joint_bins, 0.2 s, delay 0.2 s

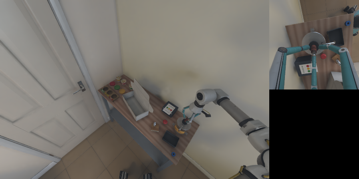R joints -30 126 30 85 -60 83 93, 538 -388 200, -1 0 -100, -18 98 0, 34, tips 0 -23 199, 20 12 200, -20 12 199. Torso joints 309. Base. Camera 116 -4 974, 68 6 -74, 8 -100 -1

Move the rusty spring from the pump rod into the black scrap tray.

128 128 128 128 128 128 128 50 128 128 128 128 128 128 128 128 128 128 128 128 128
